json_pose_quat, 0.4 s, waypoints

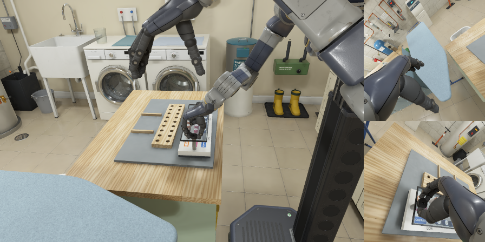R 415 45 109, 0 0 -100, 97 -25 0, 20, tips 14 28 124, 23 63 125, 6 63 125, -10 42 56, -22 41 51. L 420 362 471, 0 0 -100, -100 0 0, 96, tips 15 12 123, 21 -106 124, 4 -106 125, -13 -107 122, -28 -104 102. Base. Camera 321 817 627, 15 -85 -50, -99 -15 -5
{"right": {"position": [0.415, 0.045, 0.109], "rotation": [0.000, -0.791, -0.612, -0.001], "gripper": 0.020, "thumb": [0.014, 0.028, 0.124], "index": [0.023, 0.063, 0.125], "middle": [0.006, 0.063, 0.125], "ring": [-0.010, 0.042, 0.056], "little": [-0.022, 0.041, 0.051]}, "left": {"position": [0.420, 0.362, 0.471], "rotation": [0.002, 0.707, -0.707, 0.000], "gripper": 0.096, "thumb": [0.015, 0.012, 0.123], "index": [0.021, -0.106, 0.124], "middle": [0.004, -0.106, 0.125], "ring": [-0.013, -0.107, 0.122], "little": [-0.028, -0.104, 0.102]}, "base": [0.000, 0.000, 0.000]}

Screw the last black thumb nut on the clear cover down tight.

{"right": {"position": [0.416, 0.045, 0.109], "rotation": [-0.001, -0.789, -0.614, 0.000], "gripper": 0.007, "thumb": [0.015, 0.029, 0.124], "index": [0.024, 0.063, 0.125], "ring": [-0.011, 0.043, 0.056], "little": [-0.021, 0.041, 0.051]}, "left": {"rotation": [0.001, 0.707, -0.707, 0.000]}}
